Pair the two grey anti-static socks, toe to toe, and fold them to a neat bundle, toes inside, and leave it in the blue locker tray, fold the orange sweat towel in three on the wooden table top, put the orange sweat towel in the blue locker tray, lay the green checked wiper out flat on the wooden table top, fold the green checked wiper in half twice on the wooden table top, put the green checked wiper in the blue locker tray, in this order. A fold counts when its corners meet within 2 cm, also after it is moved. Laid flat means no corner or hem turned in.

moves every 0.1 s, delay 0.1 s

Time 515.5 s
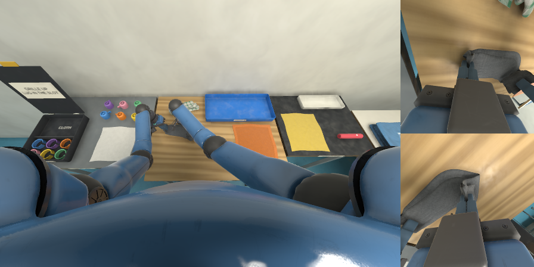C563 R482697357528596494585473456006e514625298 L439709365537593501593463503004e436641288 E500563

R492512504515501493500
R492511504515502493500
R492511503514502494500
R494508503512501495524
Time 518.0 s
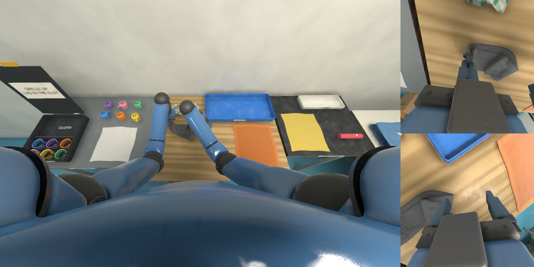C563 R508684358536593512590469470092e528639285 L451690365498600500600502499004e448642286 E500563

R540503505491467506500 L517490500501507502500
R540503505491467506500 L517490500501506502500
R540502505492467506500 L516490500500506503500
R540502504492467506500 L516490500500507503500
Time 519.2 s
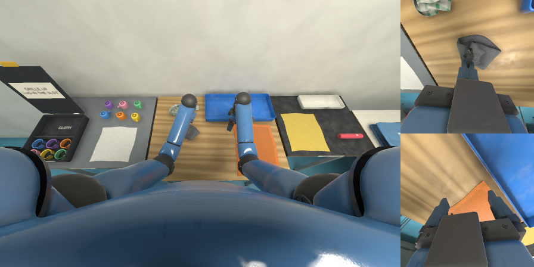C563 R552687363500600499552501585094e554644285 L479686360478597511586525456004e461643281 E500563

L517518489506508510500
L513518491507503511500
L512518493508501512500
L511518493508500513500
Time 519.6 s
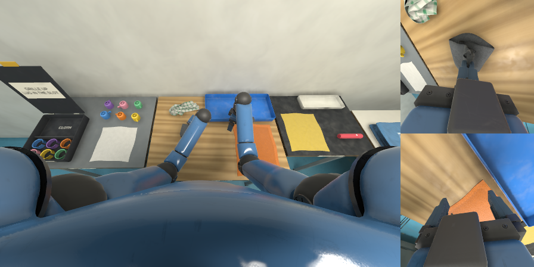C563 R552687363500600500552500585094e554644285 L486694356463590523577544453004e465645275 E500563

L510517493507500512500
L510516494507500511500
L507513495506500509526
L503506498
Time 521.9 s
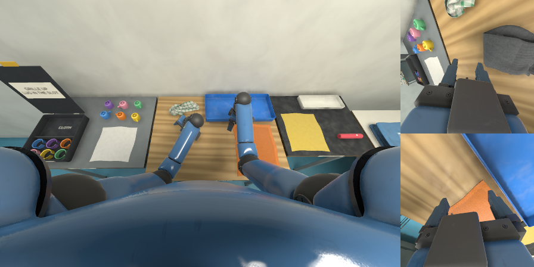C563 R552687363500600500552500585094e553644285 L461685358448579532568561459044e457648268 E500563

R465503498 L457495507493507493500
R454503498 L462497505491509492500
R450503497 L467498503490510491500
R450504497 L470498503490510491500
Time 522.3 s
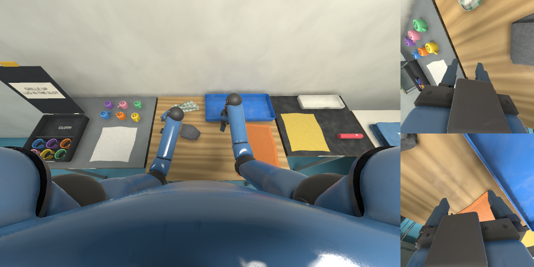C563 R536688362501600500552500585094e547643285 L441683362460587528568548445044e450649269 E500563

R450504498 L471498502490509491500
R450503498 L471498501490509491500
R450504497 L471497502491510491500
R450504498 L470498502491510491500
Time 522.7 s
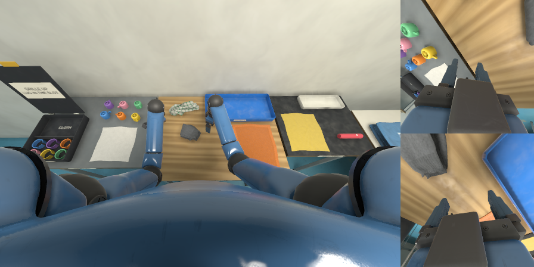C563 R513690360501600499552500585094e539641287 L428682363477596519564529429044e444647275 E500563

R450503498 L470498501490509491500
R451503498 L471497501490509491500
R453504497 L472497501491509491500
R462503498 L477497501492507493500
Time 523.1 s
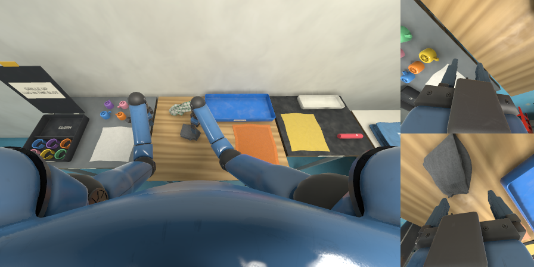C563 R491692359501600500552500585094e529637291 L415681363493600507556509418044e436642285 E500563

R472501498 L483498500494505495500
R486500499 L491498500
L498499500500501500500
R501499500
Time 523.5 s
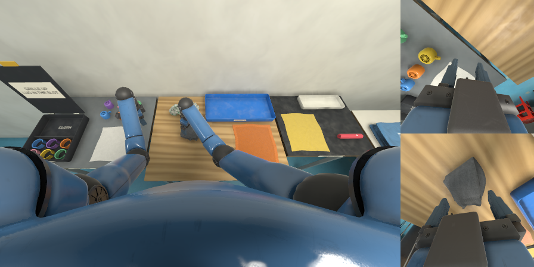C563 R481693359501600500552500585094e525634292 L409681363500600500551500414044e433640289 E500563

hold
R500502500
R499513499
R499524499
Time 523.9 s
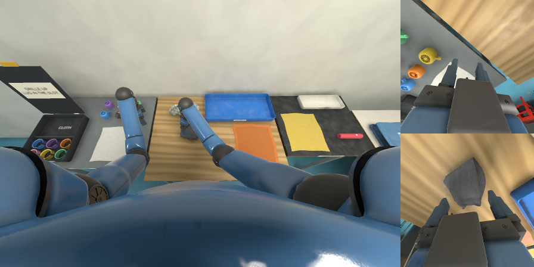C563 R481694359500600500552500585094e525634292 L408681363500600500550500414044e433640289 E500563

R499528499
R500527499
R500525499
R500521500
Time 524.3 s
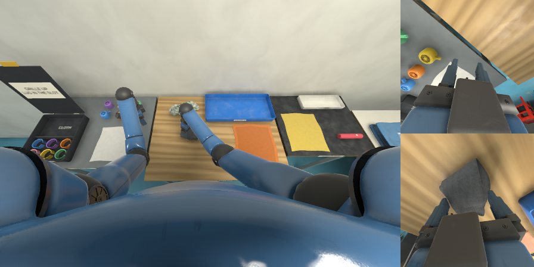C563 R481706358501600499552500585094e524633293 L408681363500600500550500414044e433640289 E500563

R500512500
hold
R500501500500500500490
R500501500500500500490
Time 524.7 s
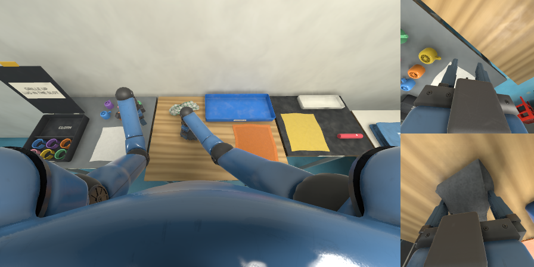C563 R481710359500600500552500585094e523632294 L408681364500600501550500414044e433640289 E500563

R500501500500500501490
R501501499500500500490
R501501499500500500490
R500501499500500500490
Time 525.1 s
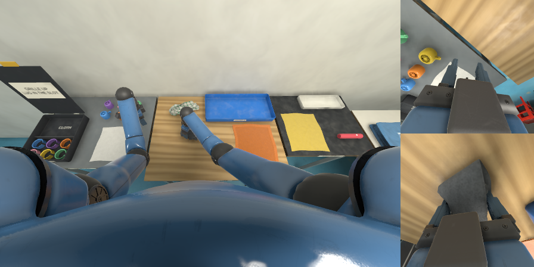C563 R481710359500600500552499585074e524633294 L408681363500600500550500414044e433640289 E500563

R500501499499500500490
R500501499499500500490
R501501500500500500490
R501501500500500500490
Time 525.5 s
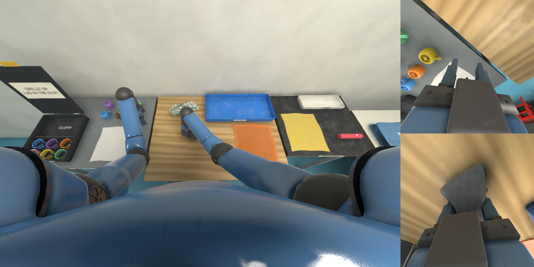C563 R481710359500600500552500585055e524633294 L408681363500600500550500414044e433640289 E500563

R500501499500500500490
R500501499500500500490
R500501499499500500490
R501501499499500500490
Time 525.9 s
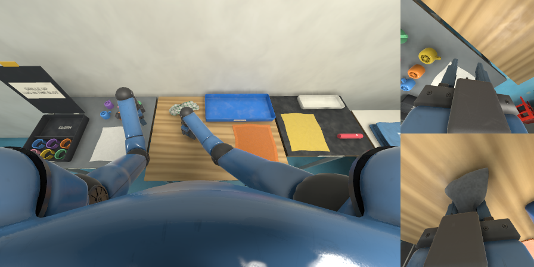C563 R481710359500600501552499585038e524633294 L408681363500600500550500414044e433640289 E500563

R501501499500500500490
R501501499500500500490
R500501499500500500490
R500501500499500500490
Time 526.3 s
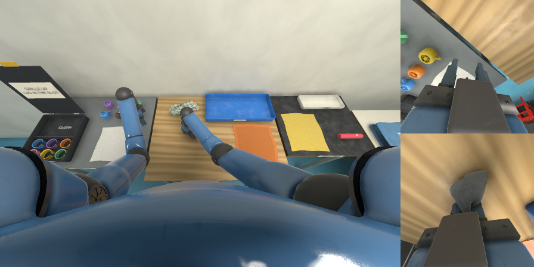C563 R481710359500600500552500585022e524633294 L408681363500600500550500414044e433640289 E500563

R501501500499500500490
R501501499500500500490
R500501499500500500490
R500501499500500500490
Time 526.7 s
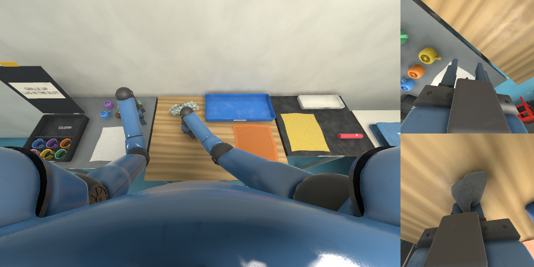C563 R481710359500600500552500585020e524633294 L408681363500600500550500414044e433640289 E500563

hold
hold
hold
R501488500
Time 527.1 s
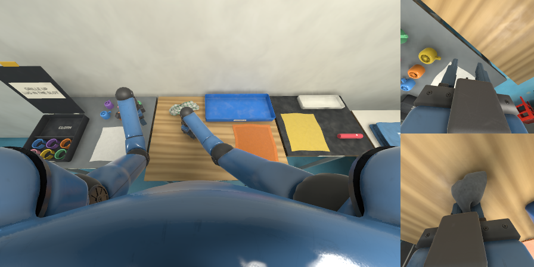C563 R481710359500600500552500585020e524633294 L408681363500600500550500414044e433640289 E500563

R502475501
R506466509503497499500
R513464517507494498500
R521467526511491498500
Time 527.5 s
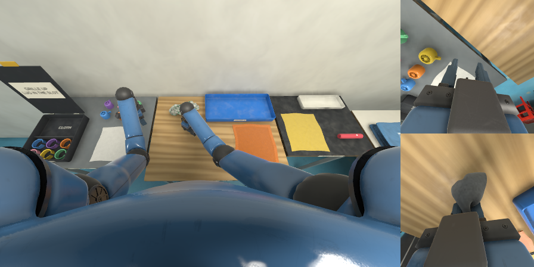C563 R484697363501600506548495587020e526635292 L409681363500600500550500414044e433640289 E500563

R525472532514488498500
R526476534515488498500
R524478533514488497500
R520481527512490497500
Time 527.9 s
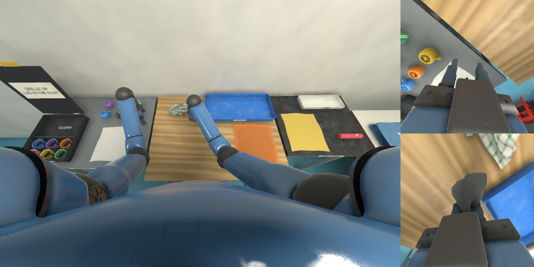C563 R494686377501596526532475591019e531637291 L408681363500600500550500414044e433640289 E500563

R514486519509493498500
R507493510
hold
R500499500
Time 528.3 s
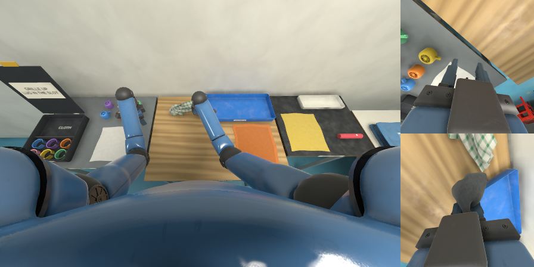C563 R498682382500594534526467591019e533637291 L408681363500600500550500414044e433640289 E500563

R500499499501499500500
hold
hold
hold
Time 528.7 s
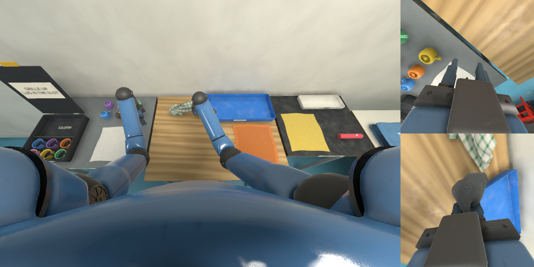C563 R498682382500594534525467591019e533638291 L408681363500600500550500414044e433640289 E500563

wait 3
R500500500 B500499500
B500497500
B501495500
B502494500
L501499500 B502493500
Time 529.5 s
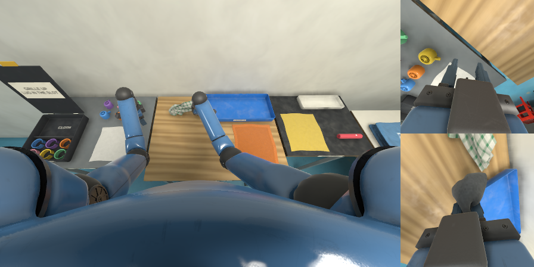C563 R498682382500594534525467591019e533638291 L409681363500600500550500414044e433640289 E500563

B502492500
B502492499
B502491499
B502490500
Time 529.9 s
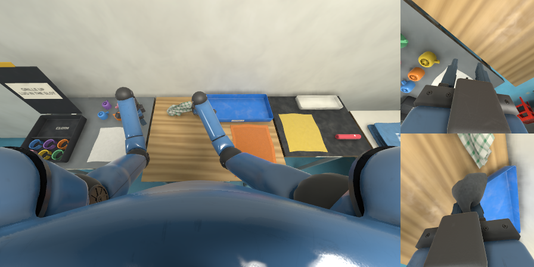C563 R498682382500594534525467591019e534638291 L408681363500600500550500414044e433640289 E500563

B503490500
B503491500
B503491500
B502491500
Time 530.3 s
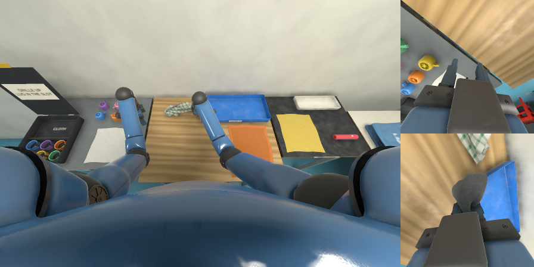C563 R498682382500594534525467591019e533638291 L408681363500600500550500414044e433640289 E500563

B502491499
B502492499
B502493500
B501495500
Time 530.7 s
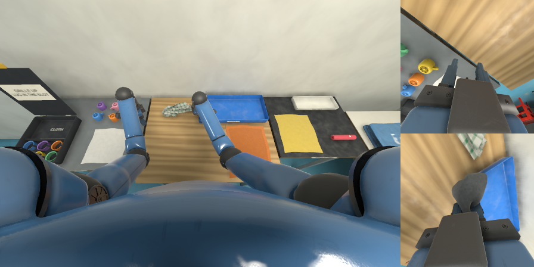C563 R498682382500594534525467591019e533638291 L408681363500600500550500414044e433640289 E500563

B501496500
hold
B500499500
B500499500
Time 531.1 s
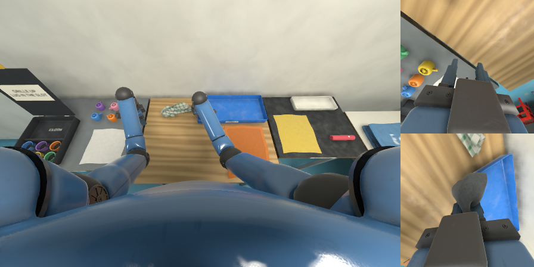C563 R498682382500594534525467591019e533638291 L408681363500600500550500414044e433640289 E500563

B501498500
B501497500
B501495500
B501494500
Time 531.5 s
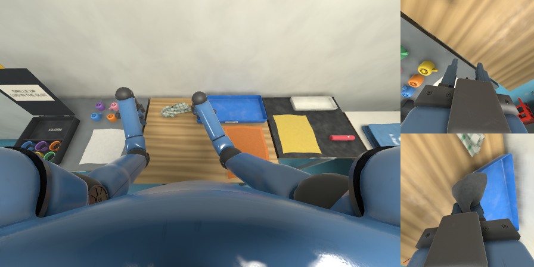C563 R498682382500594534525467591019e534638291 L409681363500600500550500414044e433640289 E500563

B502493500
B502492499
B502491499
B502491500
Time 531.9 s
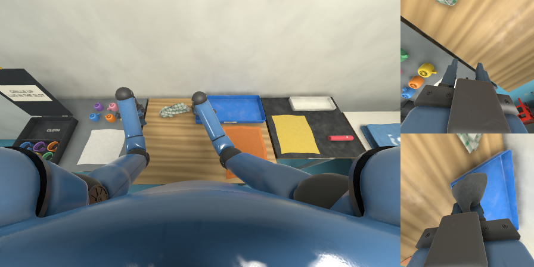C563 R498682382500594534525467591019e534638291 L409681363500600500550500414044e433640289 E500563

B503491500
B503490500
B503490500
B502491500
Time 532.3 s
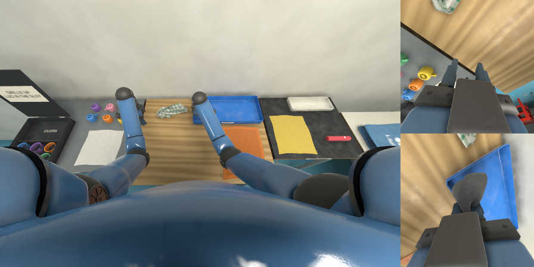C563 R498682382500594534525467591019e534638291 L409681363500600500550500414044e433640289 E500563

B502491499
B502492499
B502493500
B501494500
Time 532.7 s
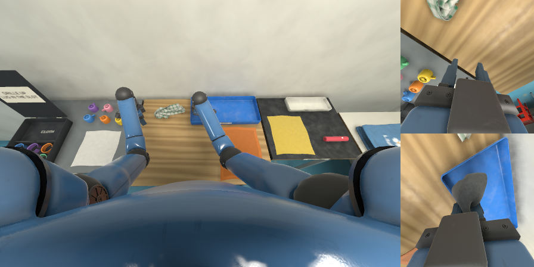C563 R498682382500594534525467591019e533638291 L408681363500600500550500414044e433640289 E500563

B501495500
B501497500
hold
hold
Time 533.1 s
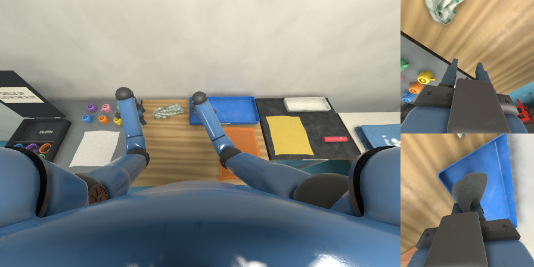C563 R498682382500594534525467591019e533638291 L408681363500600500550500414044e432640289 E500563

B500499500
B501497500
B501495500
B502494500
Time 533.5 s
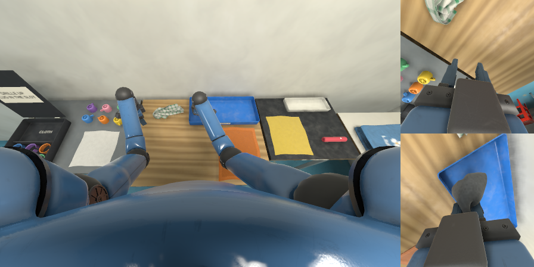C563 R499682382500594534525467591019e534638291 L409681363500600500550500414044e434640289 E500563

B502493500
B502492499
B502491499
B502491500
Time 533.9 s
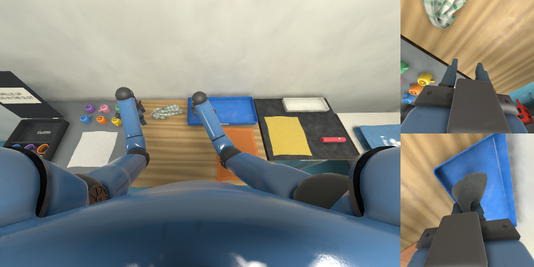C563 R498682382500594534525467591019e534638291 L409681363500600500550500414044e433640289 E500563

B502490500
B503490500
B503490500
B502491500
